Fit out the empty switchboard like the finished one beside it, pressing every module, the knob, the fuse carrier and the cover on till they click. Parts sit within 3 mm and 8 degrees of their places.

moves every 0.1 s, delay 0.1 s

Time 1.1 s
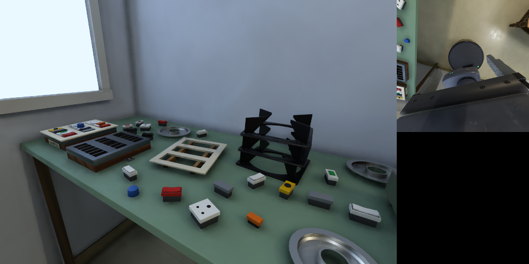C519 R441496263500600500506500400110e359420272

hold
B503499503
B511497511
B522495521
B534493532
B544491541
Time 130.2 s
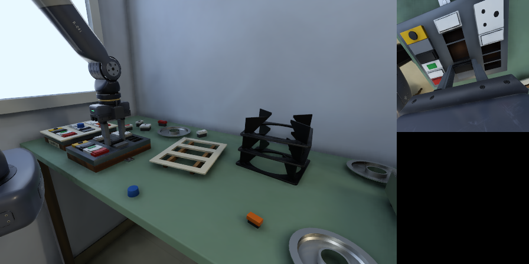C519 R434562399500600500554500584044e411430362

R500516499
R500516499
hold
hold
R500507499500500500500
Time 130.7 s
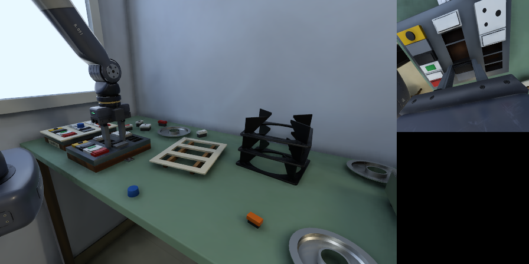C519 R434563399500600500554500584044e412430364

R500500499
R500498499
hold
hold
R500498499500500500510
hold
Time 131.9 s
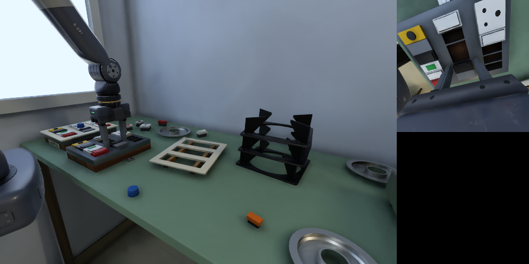C519 R434562399500600500554500584058e412430363

R495478524500502500500
R490481544500503500500
R487486557500504500500
R487492560500504501500
R487497564501504501500
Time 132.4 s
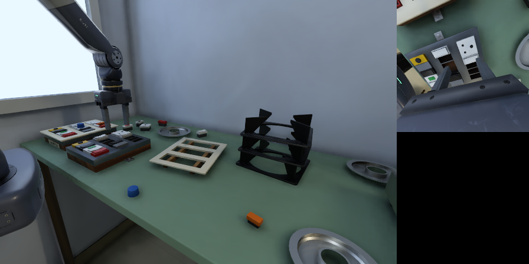C519 R430552419501600500558500581063e407430365

R486500564501504500500
R486504562500504500500
R487507561500504500500
R488512558501504500500
R489516552501503500500
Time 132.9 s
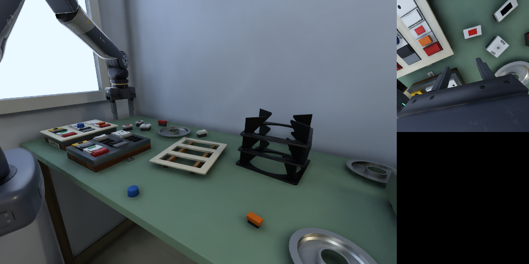C519 R422554454501600499564500576063e405443386

R493519536501502500500
R496518520501502500500
R499511507
hold
hold
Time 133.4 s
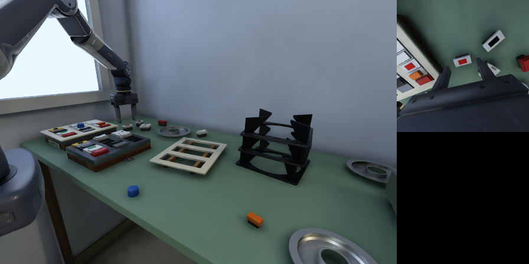C519 R419563468501600499567500574063e404456399

hold
hold
hold
R500498498
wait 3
R500502499
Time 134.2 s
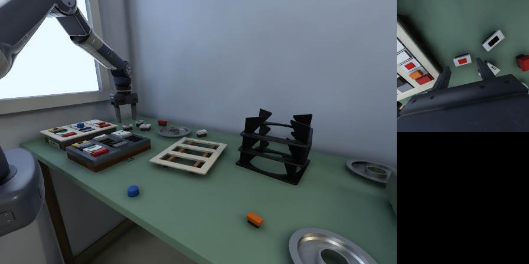C519 R419562468501600500567500574063e404456398

R500505499
R500507499
R500507498
R500507498
R500506499
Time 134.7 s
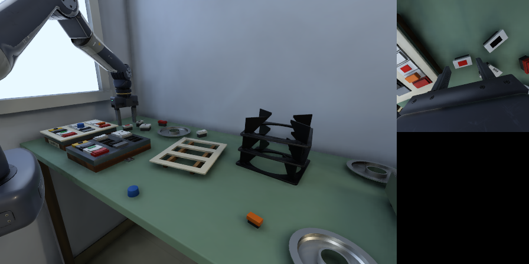C519 R419566468501600500567500574063e405457399

R500506499
R500506499
hold
hold
R500499499
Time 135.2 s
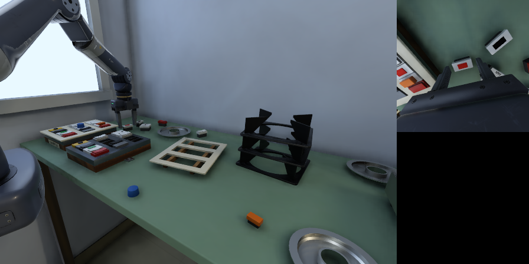C519 R419569468501600500567500574063e405459401

hold
hold
R500499499500500500469
hold
hold
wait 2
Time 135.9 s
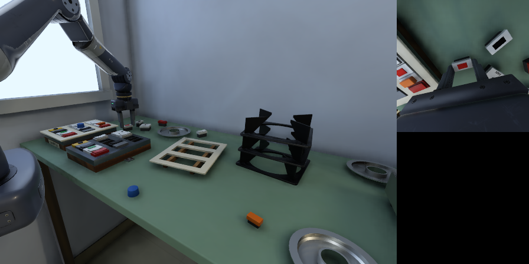C519 R419569468501600500567500574045e405459401

hold
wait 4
R500490499
R501481497
R505471487501498500500
R509467475500497501500
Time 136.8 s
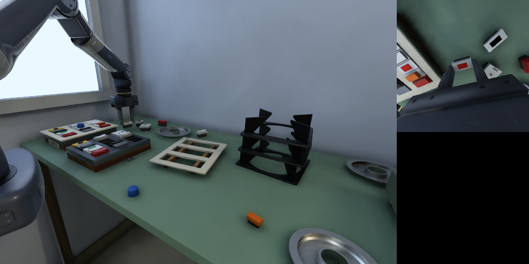C519 R420563467501600500567500574044e405457399

R514468463500497501500
R518474453500496500500
R521482449500496499500
R522488446499496500500
R521493446499496500500
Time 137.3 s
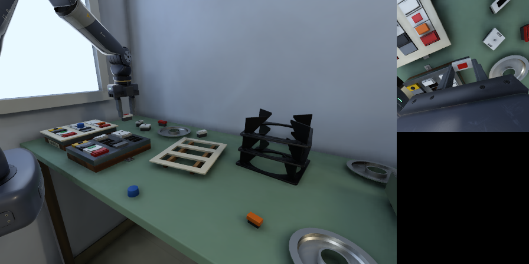C519 R429550444500600501561499579044e407440382

R521497446500496500500
R519504450500496500500
R517509457499496500500
R512513471
R507513483500499499500
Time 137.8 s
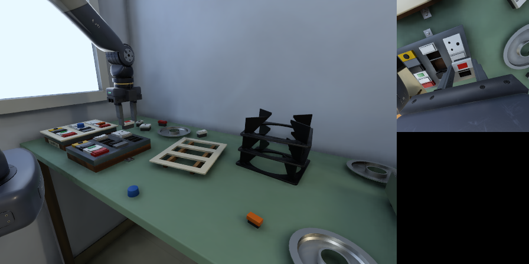C519 R439551418500600500555500583044e411432367

R503509492500499499500
hold
hold
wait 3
R499500500
hold
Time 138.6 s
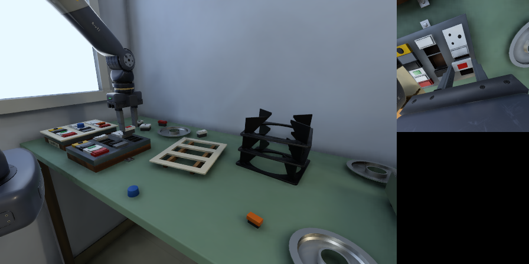C519 R440555416500600500554500584044e412432367

R500500500
hold
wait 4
R500503499
R500506499
R500507499
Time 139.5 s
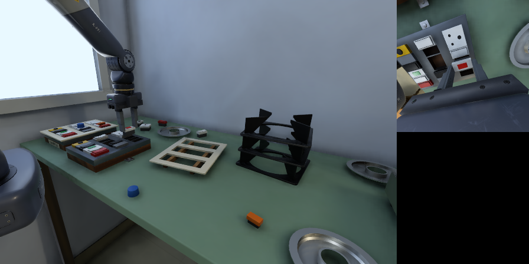C519 R440556416500600500554500584044e412432367

R500508499
R500509499
R500510499
R500512499
R500513499
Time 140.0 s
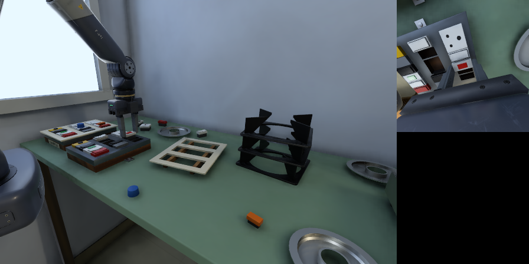C519 R440560416501600500554500584044e414434370

R500518499
R500521499
R500516499
R500516499
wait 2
R500508499
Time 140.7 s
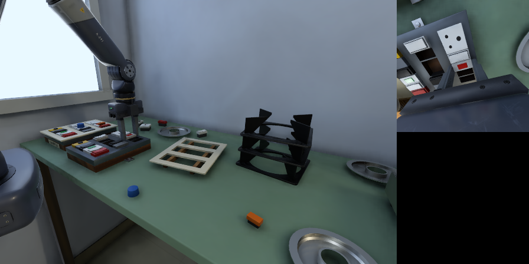C519 R440563416501600501554499584044e415436372

R500500499
R500499499
hold
R500498499
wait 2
R500498499499500500510
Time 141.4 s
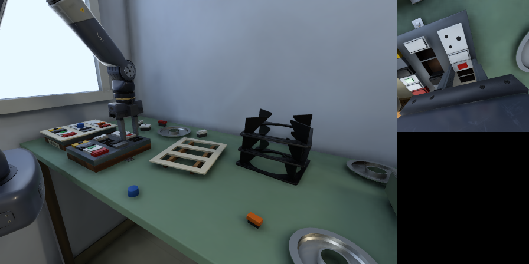C519 R440563416501600501554499584044e415435371

hold
hold
hold
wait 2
R500492500500500500509
R499483504500499500500
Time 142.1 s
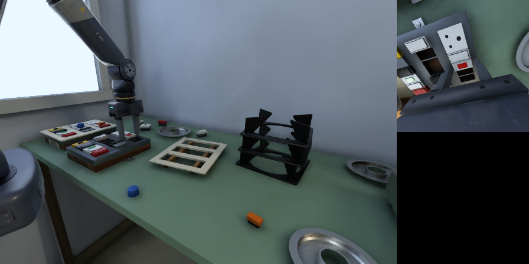C519 R440562416501600499554500584054e415435372

R497479518501497500500
R494480534501495501500
R492485547500493501500
R491490554500492500500
R490495557500492500500
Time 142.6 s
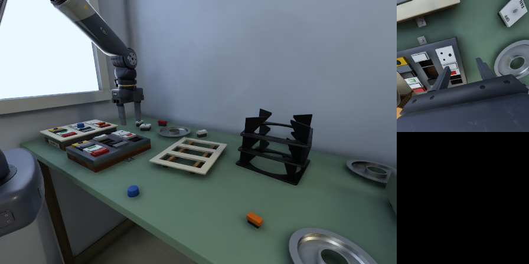C519 R437552433500600500547500588063e412436374

R490498557500493500500
R491501556501493500500
R491503557501493500500
R491505557501492500500
R491508555501492500500
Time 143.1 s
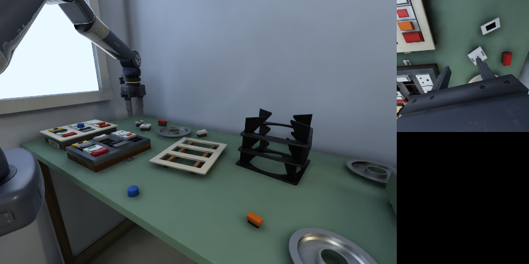C519 R432553464500600499534500594063e410450392

R491512550501493500500
R493516543501494500500
R495517529501496500500
R498515515501497500500
R500508505
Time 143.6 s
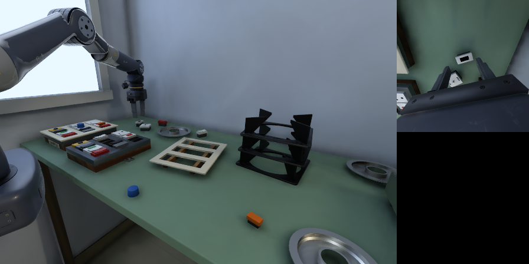C519 R428561487500600499524501597063e409473408

R500502501
hold
hold
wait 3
R500498498
hold
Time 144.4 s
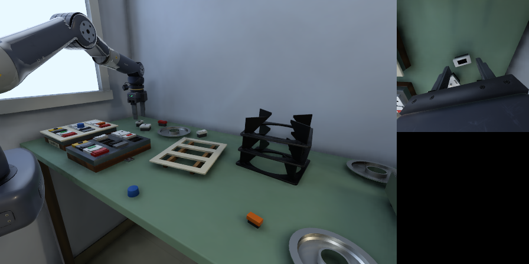C519 R428563488500600500523500597063e409476409

hold
hold
R500503498
R500507498
R500509498
R500509499
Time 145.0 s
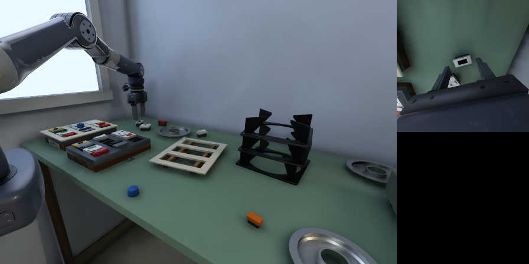C519 R428564487500600500523500597063e409476409

R500509499
R500508499
R500505498
hold
hold
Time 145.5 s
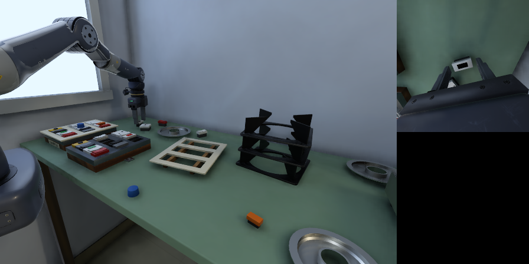C519 R428569487500600500523500597063e410478410

hold
hold
R500498499500500500469
hold
R500499499
hold
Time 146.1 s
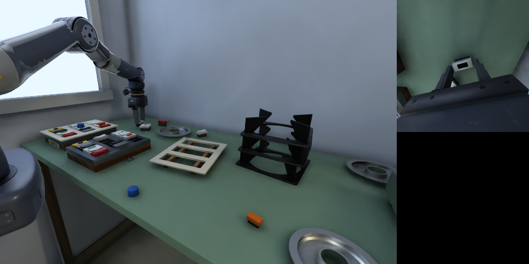C519 R428569487500600500523500597046e410478410

hold
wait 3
R500490498
R501480495500501500500
R504471482500504500500
R507467467500506500500
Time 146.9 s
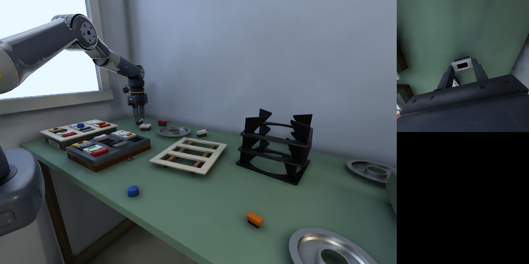C519 R428565487500600500523500597044e409475409

R510469453500507500500
R512476445500507500500
R513483440500507500500
R513488440499507500500
R513491439499507500500
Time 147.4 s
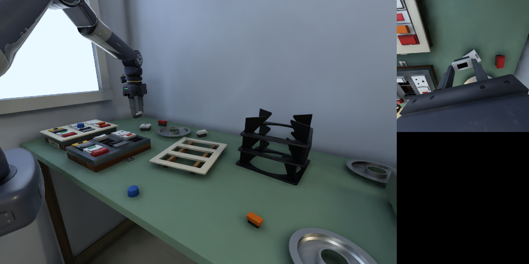C519 R434551462500600501535499594044e411450392

R513494439499507500500
R513497439500508500500
R514500438500508500500
R512505443499507500500
R511509450499506500500
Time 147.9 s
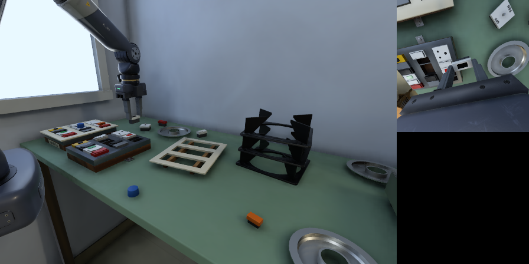C519 R441549429500600501548499588044e412434371

R508512464499504500500
R505513479500503500500
R502509490
hold
hold
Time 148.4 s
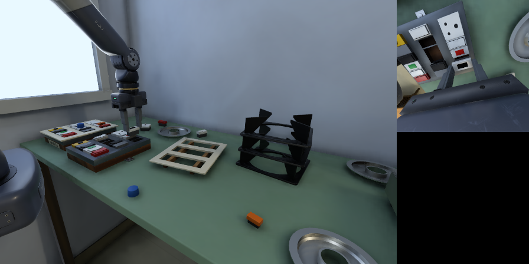C519 R445554413500600500554500584044e414432365

hold
hold
hold
R500500500
hold
R500500500
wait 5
R500503499
R500506498
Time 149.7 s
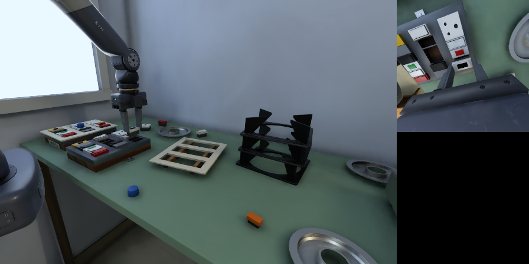C519 R445555413500600500554500584044e414432365

R500508498
R500508499
R500509499
R500510499
R500512500
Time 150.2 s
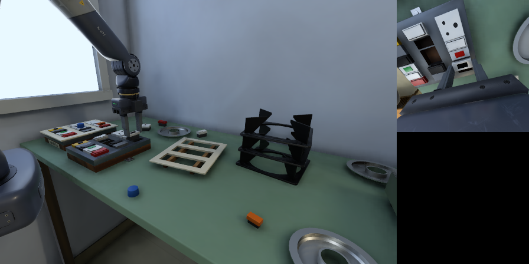C519 R445559413500600500554500584044e416434368

R500513499
R500518499
R500519499
R500517499
hold
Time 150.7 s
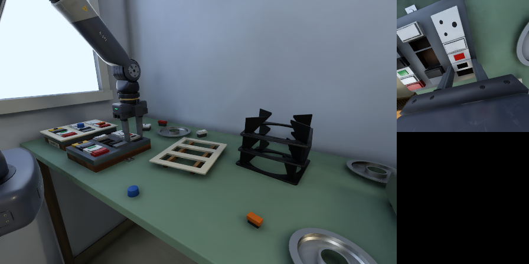C519 R445563413500600501554499584045e418435370

hold
R500507499
R500500499
R500498499
hold
R500498499499500500500
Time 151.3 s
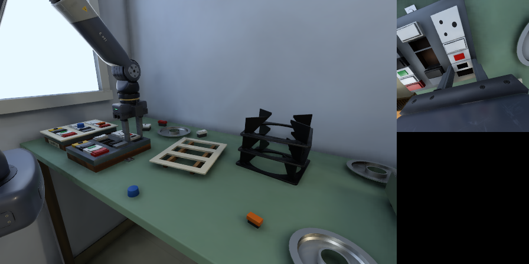C519 R445563413500600501554499584044e417435370

hold
hold
R500498499499500500510
hold
hold
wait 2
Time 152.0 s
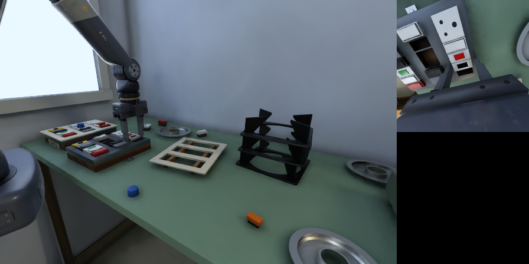C519 R445562413500600500554500584054e417435370

hold
R500491502500503500509
R501482509501507501500
R504482528502517502500
R507486548502527502500
R509492560502533502500
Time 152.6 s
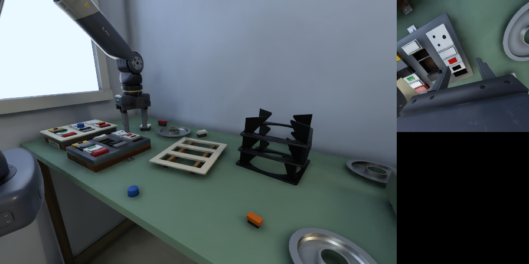C519 R446556422499600502569500572063e416435370

R510495564503535502500
R511498566504536502500
R511500565504536501500
R511502565504536501500
R511504564505535500500
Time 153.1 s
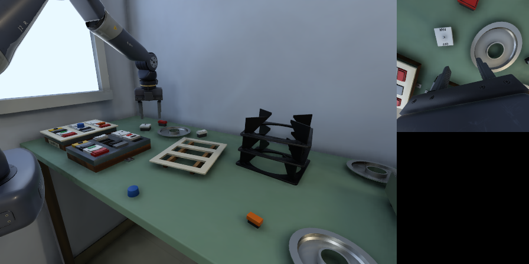C519 R452555457499600508599500514063e420448386

R512507563505535499500
R511510557504532499500
R508513540503524499500
R505513525503517499500
R502507510502509500500
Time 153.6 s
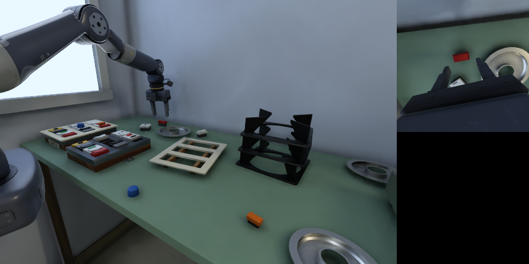C519 R457560486506599512592499460063e422472404

R501502502501503500500
hold
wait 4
R500498498
hold
hold
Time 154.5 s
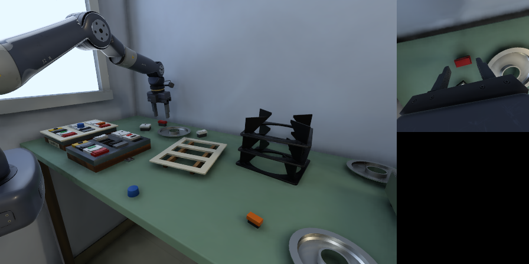C519 R457562487507599513589500455063e422476405

hold
R500502499
R500506499
R500508499
R500508499
R500507499
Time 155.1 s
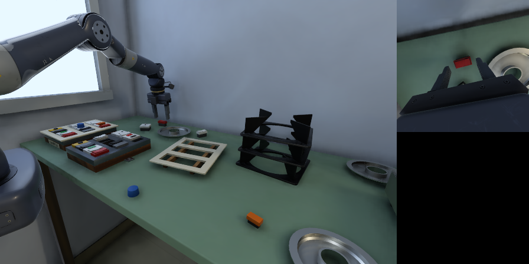C519 R457564487507599513589500455063e422477406

R500507499
R500507499
R500507498
hold
R500500499
